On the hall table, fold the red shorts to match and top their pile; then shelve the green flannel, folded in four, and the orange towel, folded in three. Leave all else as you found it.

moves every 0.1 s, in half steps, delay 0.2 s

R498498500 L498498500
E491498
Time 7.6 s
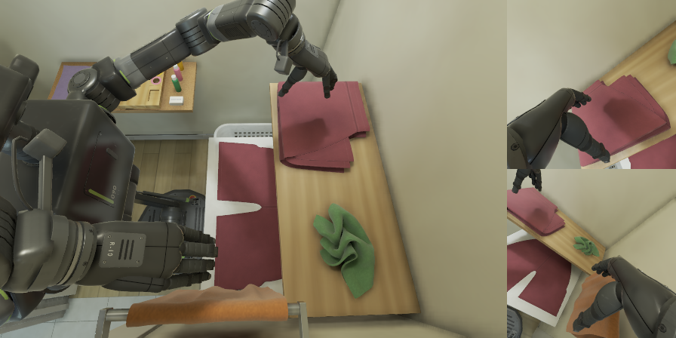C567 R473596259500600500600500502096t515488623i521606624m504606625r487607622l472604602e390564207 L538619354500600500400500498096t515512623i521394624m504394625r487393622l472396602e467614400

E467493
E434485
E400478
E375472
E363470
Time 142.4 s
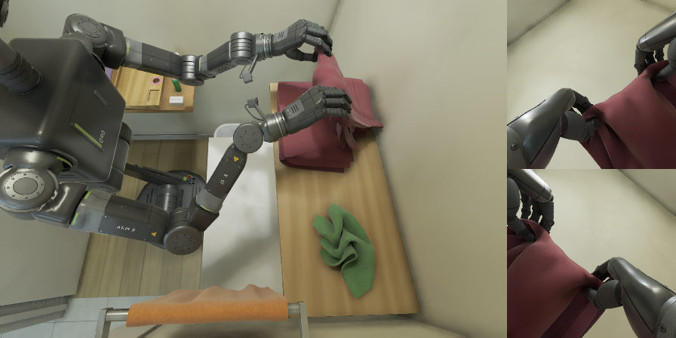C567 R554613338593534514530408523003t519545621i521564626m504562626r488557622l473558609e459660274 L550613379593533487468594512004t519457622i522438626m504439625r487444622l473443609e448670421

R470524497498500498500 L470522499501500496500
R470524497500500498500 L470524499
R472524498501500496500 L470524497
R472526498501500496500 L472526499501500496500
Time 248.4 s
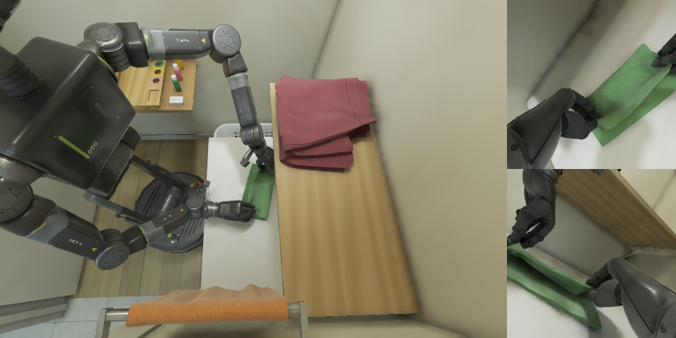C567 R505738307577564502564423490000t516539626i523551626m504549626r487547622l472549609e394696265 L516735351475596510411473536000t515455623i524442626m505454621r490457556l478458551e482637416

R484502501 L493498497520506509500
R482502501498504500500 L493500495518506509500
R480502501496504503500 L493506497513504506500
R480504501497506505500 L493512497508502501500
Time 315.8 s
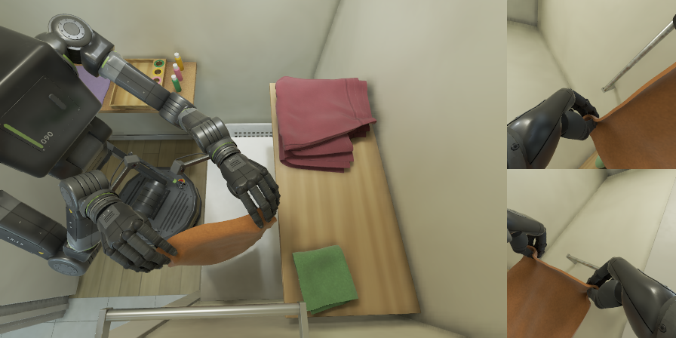C567 R465619258572547448535412469000t512547622i521553626m503555626r487547622l472549610e381679261 L509619274550547427474588539000t515454622i523445625m504446625r488451622l472449609e443663371

hold
hold
hold
hold
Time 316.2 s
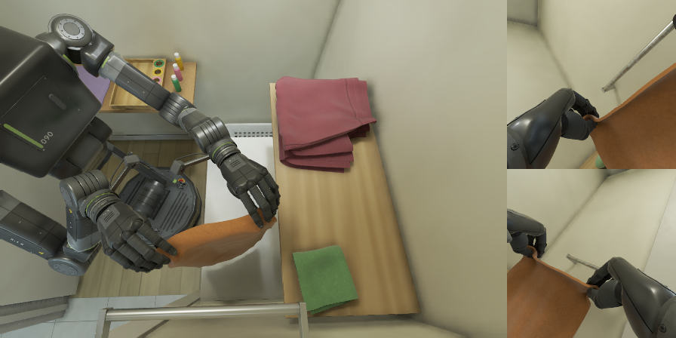C567 R465619258572547448535412469000t512547622i521553626m503555626r487547622l472549610e381679261 L509619274550547427474588539000t515454622i523445625m504446625r488451622l472449609e443663371

hold
hold
hold
hold
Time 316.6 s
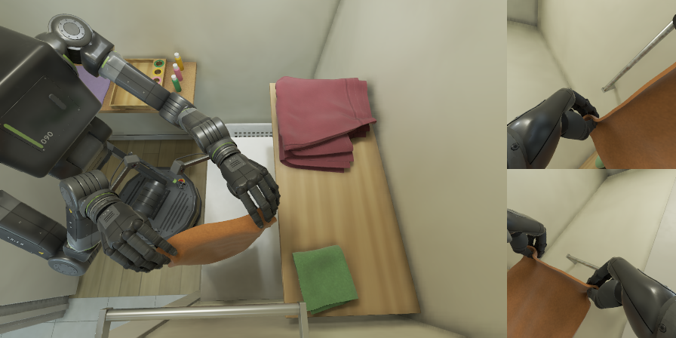C567 R465619258572547448535412469000t512547622i521553626m503555626r487547622l472549610e381679261 L509619274550547427474588539000t515454622i523445625m504446625r488451622l472449609e443663371

hold
hold
hold
hold
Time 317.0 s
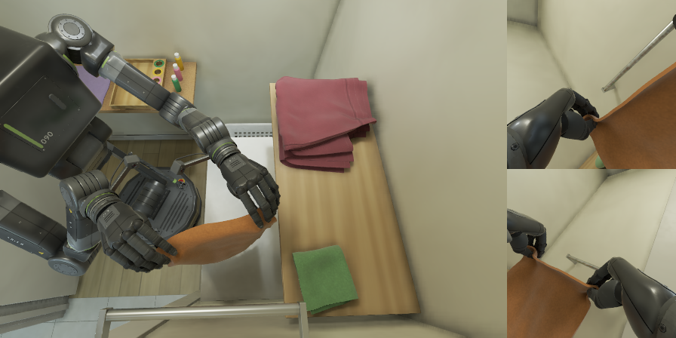C567 R465619258572547448535412469000t512547622i521553626m503555626r487547622l472549610e381679261 L509619274550547427474588539000t515454622i523445625m504446625r488451622l472449609e443663371

hold
hold
hold
hold
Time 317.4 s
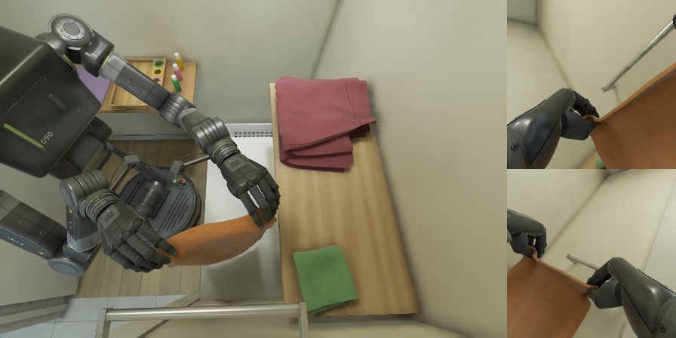C567 R465619258572547448535412469000t512547622i521553626m503555626r487547622l472549610e381679261 L509619274550547427474588539000t515454622i523445625m504446625r488451622l472449609e443663371

hold
hold
hold
hold
hold
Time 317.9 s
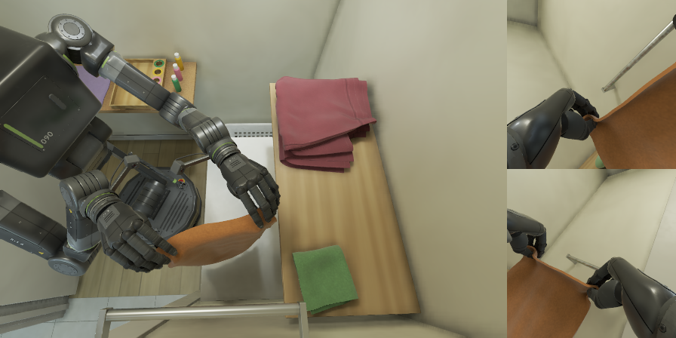C567 R465619258572547448535412469000t512547622i521553626m503555626r487547622l472549610e381679261 L509619274550547427474588539000t515454622i523445625m504446625r488451622l472449609e443663371

hold
hold
hold
hold
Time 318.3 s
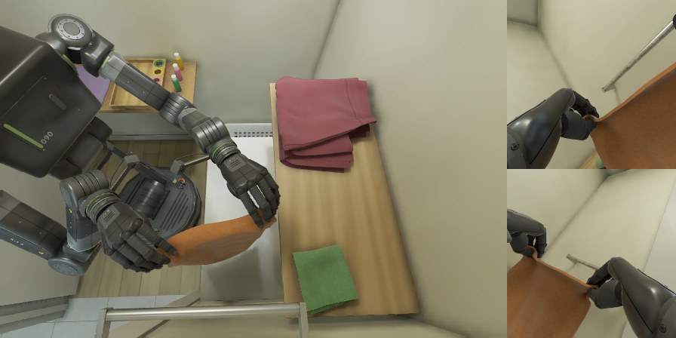C567 R465619258572547448535412469000t512547622i521553626m503555626r487547622l472549610e381679261 L509619274550547427474588539000t515454622i523445625m504446625r488451622l472449609e443663371

hold
R494502508 L494502508
R491508515 L491508515e503506520
R488514524502498501500e491504496 L488514524502500501500e505510534
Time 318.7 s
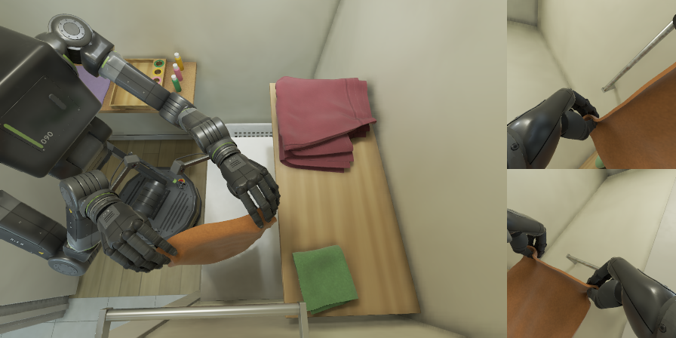C567 R465619258572547448535412469000t512547622i521553626m503555626r487547622l472549610e381679261 L509619274550547427474588539000t515454622i523445625m504446625r488451622l472449609e443663371

R483518529e488504493 L485516531e504514538
R478522537501498502500e485506491 L480524536e499520546
R478526543501496502500e486512504 L478526541502500501500e499522554
R479526547502494501500e489516513 L477526547e498522556
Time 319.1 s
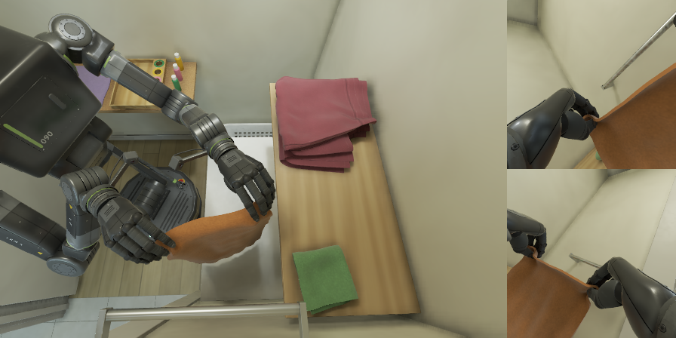C567 R462622263572548449536412469000t512547622i521553626m503555626r487547622l472549610e380680261 L506622279550548428473588540000t515454622i523445625m504446625r488451622l472449609e444665377

R480524549502494501500e490518519 L480522549502500501500
R478520551503494503500e496508509 L480522551502500501500
R478520551503494503500e500498500 L481518553502500501500
R480520551501494504500e501502504 L481520553502500501500
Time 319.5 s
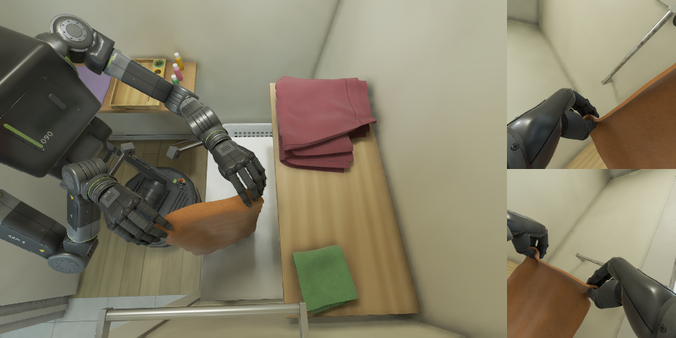C567 R458628272573549453538413469000t512547622i521553626m503555626r487547622l472549610e377683263 L502628288549549428472587541000t515454622i523445625m504446625r488451622l472449609e443670387

R481522548501494502500e497508513 L482520550502500501500
R483524548503494503500e498506507 L483526546503502503500
R482526544503494503500e499498496 L484526543503502503500
R483532539501494504500e493502498 L484532541504500501500
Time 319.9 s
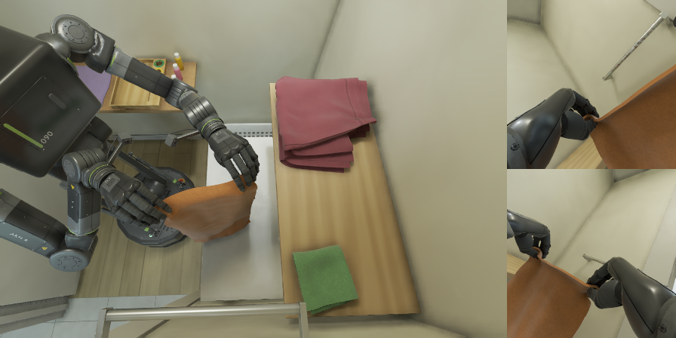C567 R454633284574551457541414469000t512547622i521553626m503555626r487547622l472549610e376684264 L498633299549551429471586542000t515454622i523445625m504446625r488451622l472449609e440675400

R485538537503494503500e486514508 L483536539504500501500
R485540537503494503500e479520516 L484540535503500503500
R484542535503496503500e477520514 L486542535503500503500
R486544533501496504500 L486544533
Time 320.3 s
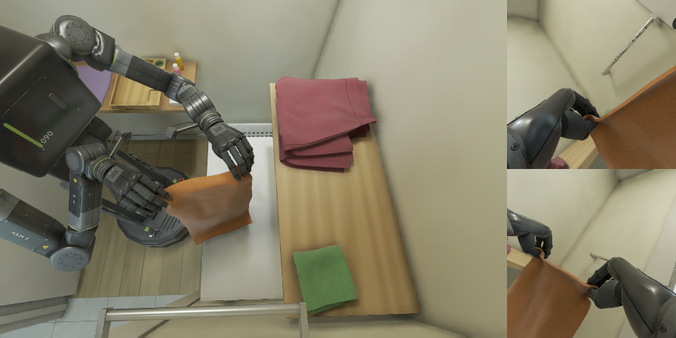C567 R452640291575553460544415470000t512547622i521553626m503555626r487547622l472549610e375685264 L496640307548553430470585544000t515454622i523445625m504446625r488451622l472449609e437678407

R486544533501494504500 L488544532504500501500
R485544531503494503500 L488544532
R485546531503496503500 L487544530502500501500
R487546528 L487544528502500501500
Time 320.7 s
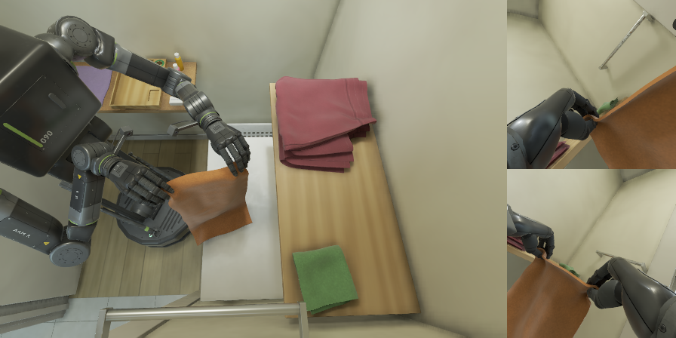C567 R450649298575555463547417471000t512547622i521553626m503555626r487547622l472549610e370689267 L494649313547556431469583546000t515454622i523445625m504446625r488451622l472449609e432680416

R489546528501496502500e477514508 L487546528503500503500
R489546528e478510504 L489546528
R488546526503496503500 L490548525502500501500
R489542521 L491542523
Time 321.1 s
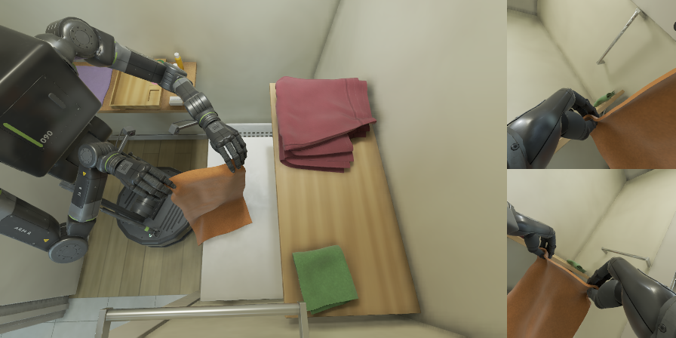C567 R447660305575557466549418471000t512547622i521553626m503555626r487547622l472549610e363693270 L491660320546557432467582547000t515454622i523445625m504446625r488451622l472449609e425682426

R492536517 L492538518502500501500
R493528512501498502500 L493528512502500501500
R496520509 L496520507
R497510503 L497510503
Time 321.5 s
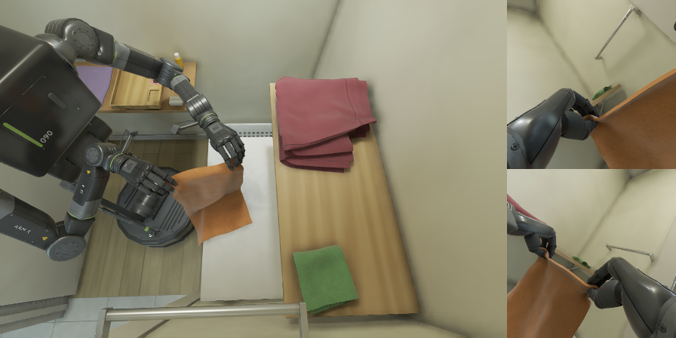C567 R446667308574558467550419470000t512547622i521553626m503555626r487547622l472549610e360695271 L490667324546558433467581548000t515454622i523445625m504446625r488451622l472449609e422682431

hold
hold
hold
hold
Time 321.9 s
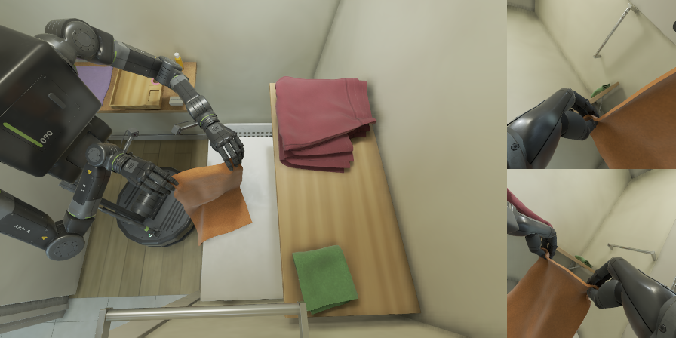C567 R445669310574559468551419471000t512547622i521553626m503555626r487547622l472549610e358695271 L489669325546559433467581548000t515454622i523445625m504446625r488451622l472449609e420682432

hold
R499498496 L501498496
hold
R499500496
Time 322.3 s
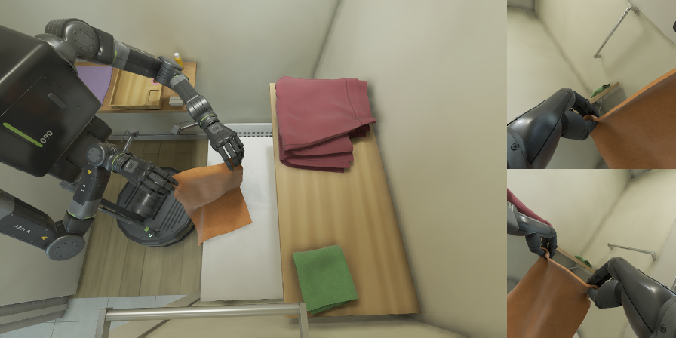C567 R445669310574559468551419471000t512547622i521553626m503555626r487547622l472549610e358695271 L489669325546559433467581548000t515454622i523445625m504446625r488451622l472449609e420682432

hold
hold
hold
hold
hold
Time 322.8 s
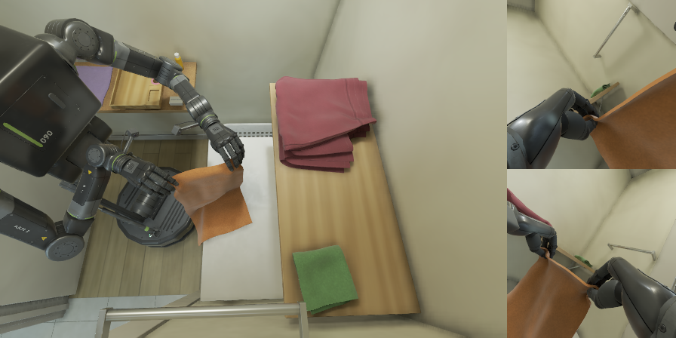C567 R445669309574559468551419471000t512547622i521553626m503555626r487547622l472549610e358695271 L490669325546559433467581548000t515454622i523445625m504446625r488451622l472449609e420682432

hold
hold
R500496500 L501498498
R503496503 L505496497500502500500
R508496506500502500500 L509494496500504500500
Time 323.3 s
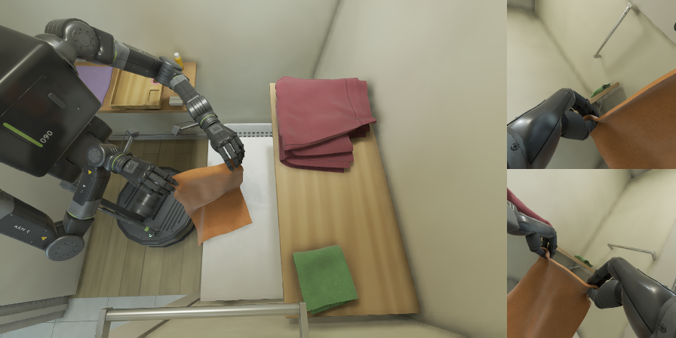C567 R445669309574559468551419471000t512547622i521553626m503555626r487547622l472549610e358695271 L490669325546559433467581548000t515454622i523445625m504446625r488451622l472449609e420682432

R510496508 L512494497502504499500
R511494510500502500500 L515496494502506499500
R513492511500504500500e523498517 L519494493500506500500
R514492513 L519494495500506500500
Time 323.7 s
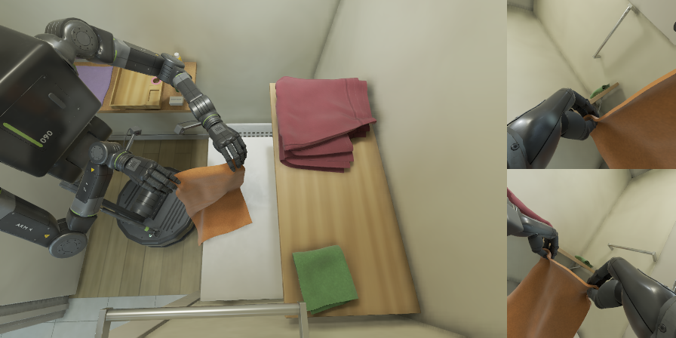C567 R448669311574559467551419470000t512547622i521553626m503555626r487547622l472549610e361695274 L492669324544559432468581550000t515454622i523445625m504446625r488451622l472449609e425678433

R514494515500504500500 L519494495500506500500
R514494515 L519492493500508500500
R514492513500502500500 L519492493500508500500
R513492511500502500500 L517492494500506500500
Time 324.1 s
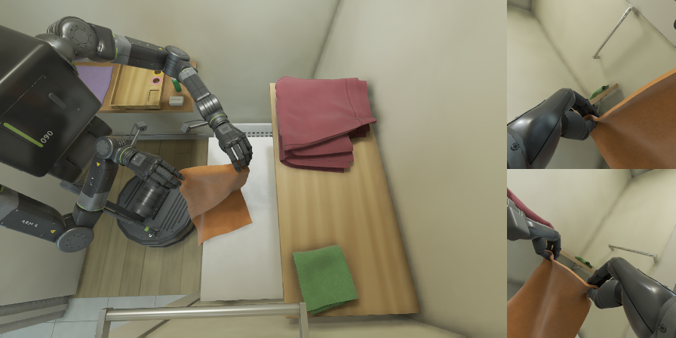C567 R450668314573559465550419469000t512547622i521553626m503555626r487547622l472549610e364695277 L496668323541559430470581551000t515454622i523445625m504446625r488451622l472449609e430673435

R511494512500504500500 L517494495500506500500
R511494512 L517494495500506500500
R509494512 L516494498
R506496509500502500500 L510494497500504500500
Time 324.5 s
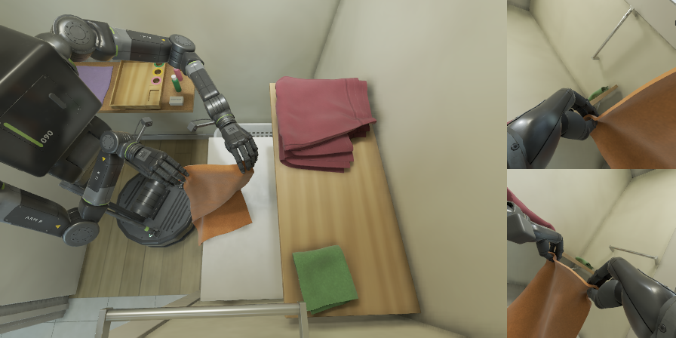C567 R454667316572559463549419468000t512547622i521553626m503555626r487547622l472549610e368695282 L500667322537559428473581552000t515454622i523445625m504446625r488451622l472449609e438663437

R503496505 L505496497
L503494497
hold
L498496499
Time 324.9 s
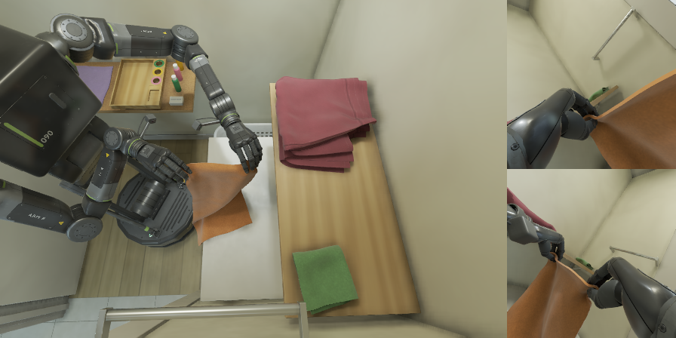C567 R455666318572559462549419467000t512547622i521553626m503555626r487547622l472549610e370694285 L502666322536559427474581553000t515454622i523445625m504446625r488451622l472449609e443654438

hold
hold
hold
hold
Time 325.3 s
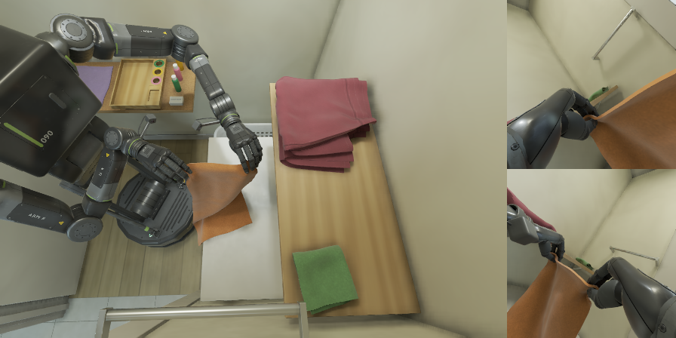C567 R455666318572559462549419467000t512547622i521553626m503555626r487547622l472549610e370694285 L502666322536559427474581553000t515454622i523445625m504446625r488451622l472449609e443654438

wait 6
R497492490 L498492492
R497486482499500498500 L498486486
R498476469 L500478477499498498500
R499470463499500498500e508492473 L500472469
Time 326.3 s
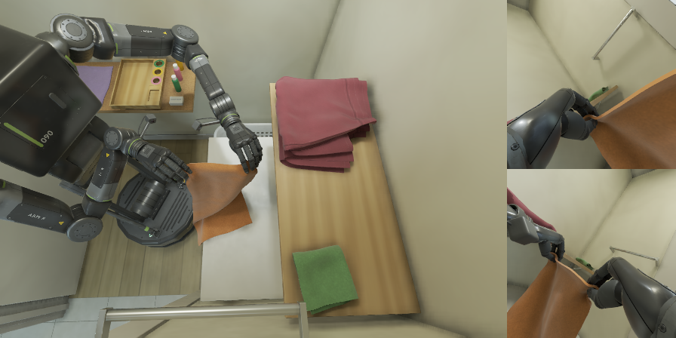C567 R455666318571559462549419467000t512547622i521553626m503555626r487547622l472549610e370694284 L502666322536559427474581553000t515454622i523445625m504446625r488451622l472449609e443654437

R500464452499502496500e510488466 L500464461498498499500
R501460446 L501458456
R501456442499502496500 L503456454497498497500
R502456444497502497500 L503456454495498497500
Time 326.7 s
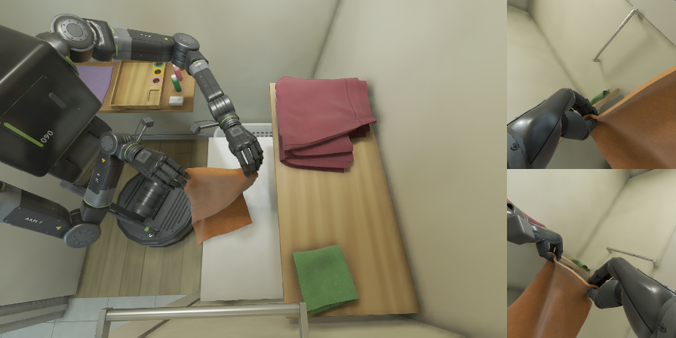C567 R456660309572557461547418467000t512547622i521553626m503555626r487547622l472549610e371692277 L502660315537558427474582551000t515454622i523445625m504446625r488451622l472449609e443660430

R504456443497502497500 L502456452495498497500
R504454443497502497500 L504456451497498497500
R502456444499502496500e508480459 L503454450497498497500
R502456444498502494500 L503454450497498497500
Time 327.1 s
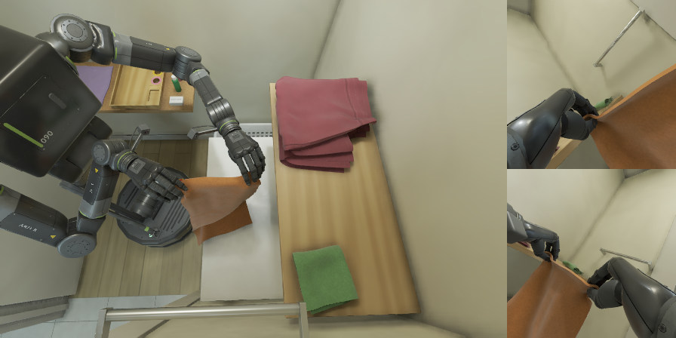C567 R457652299573555460546417468000t512547622i521553626m503555626r487547622l472549610e372690272 L503653307538556426474583549000t515454622i523445625m504446625r488451622l472449609e445663422

R504456443497504495500 L503454448495498497500
R504456445497504497500 L505456449
R505454447497506497500 L505454449496498499500
R507454447497510497500 L507456449497498497500
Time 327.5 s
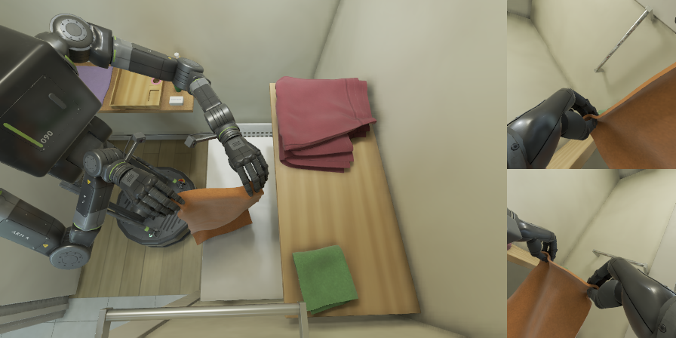C567 R459643286574552457542415469000t512547622i521553626m503555626r487547622l472549610e374685263 L505643295540553425475585547000t515454622i523445625m504446625r488451622l472449609e448664407

R509456446497510497500 L507456447497498497500
R509456446497510497500e516474473 L509456446497498497500
R509456446497510497500e515472471 L509456446495498497500
R511456448497510497500e516472475 L511454446495498497500
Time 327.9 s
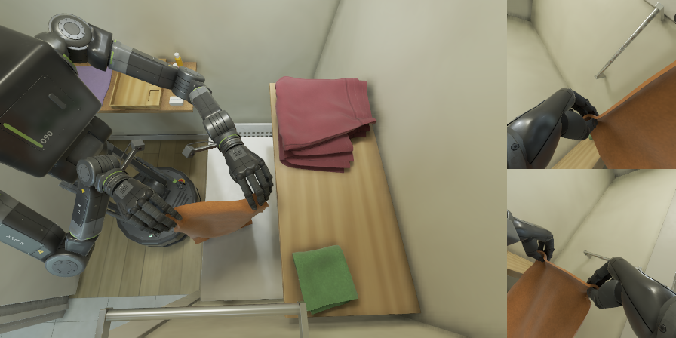C567 R460635276572551453539414468000t512547622i521553626m503555626r487547622l472549610e376682260 L507635286542551425476586545000t515454622i523445625m504446625r488451622l472449609e449662397

R511460454497508497500e514478482 L510460450
R508464461497506497500e511482485 L508466459498498499500
R505474470499506496500e507486488 L505474470
R501480481499504498500 L503478479498500499500
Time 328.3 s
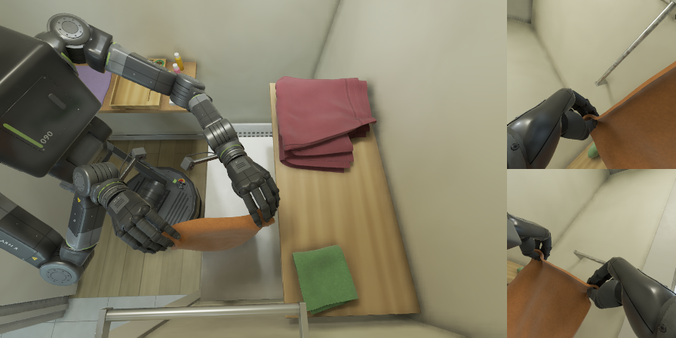C567 R463627266570548447535412467000t512547622i521553626m503555626r487547622l472549610e379677255 L509627275543549424476587543000t515454622i523445625m504446625r488451622l472449609e451657385

R500488492 L501486489498500499500
hold
hold
hold
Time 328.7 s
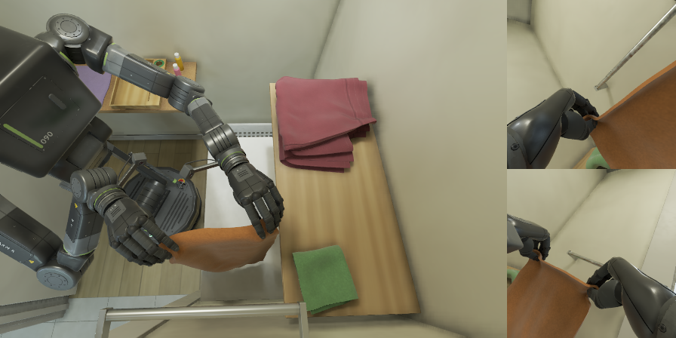C567 R464623261569547445534412467000t512547622i521553626m503555626r487547622l472549610e380674253 L510623269543547423477588541000t515454622i523445625m504446625r488451622l472449609e451653380

hold
hold
hold
R497498505 L497498505
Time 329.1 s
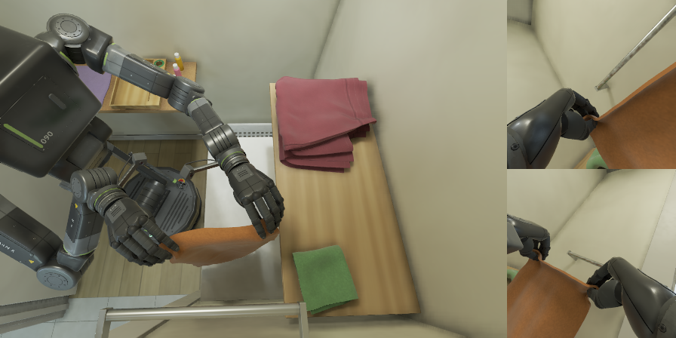C567 R464623261569547445534412467000t512547622i521553626m503555626r487547622l472549610e380674253 L510623269544547423477588541000t515454622i523445625m504446625r488451622l472449609e451653380

hold
R497496505
R497496503
hold
